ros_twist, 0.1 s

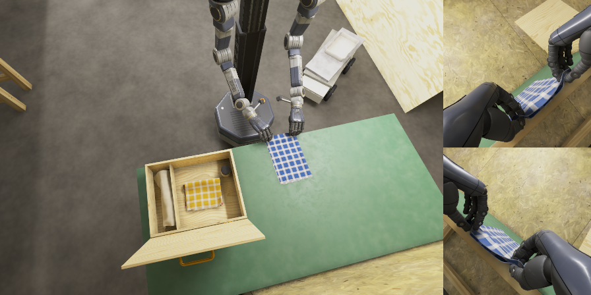R 540 -53 858, 62 28 -73, 66 30 68, 0, tips 16 43 122, 20 57 125, 4 58 125, -12 53 121, -28 55 109. L 538 78 858, 65 -22 -73, -69 24 -68, 0, tips 16 -42 123, 21 -57 125, 4 -57 124, -13 -53 122, -27 -55 109. Base. Camera 1037 -420 2060, -38 8 -92, 21 98 0

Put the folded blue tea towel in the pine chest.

right_twist: {linear: {x: -0.015, y: 0.004, z: 0.038}, angular: {x: -0.05, y: 0.19, z: 0.09}}
right_gripper: {position: 0.000}
right_thumb: {thumb_x: 0.000, thumb_y: 0.000, thumb_z: 0.000}
right_index: {index_x: 0.000, index_y: 0.000, index_z: 0.000}
right_middle: {middle_x: 0.000, middle_y: 0.000, middle_z: 0.000}
right_ring: {ring_x: 0.000, ring_y: 0.000, ring_z: 0.000}
right_little: {little_x: 0.000, little_y: 0.000, little_z: 0.000}
left_twist: {linear: {x: -0.020, y: -0.019, z: 0.047}, angular: {x: 0.05, y: 0.25, z: -0.09}}
left_gripper: {position: 0.000}
left_thumb: {thumb_x: 0.000, thumb_y: 0.000, thumb_z: 0.000}
left_index: {index_x: 0.000, index_y: 0.000, index_z: 0.000}
left_middle: {middle_x: 0.000, middle_y: 0.000, middle_z: 0.000}
left_ring: {ring_x: 0.000, ring_y: 0.009, ring_z: 0.000}
left_little: {little_x: 0.000, little_y: 0.000, little_z: 0.000}
cmd_vel: {linear: {x: 0.000, y: 0.000}, angular: {z: 0.00}}
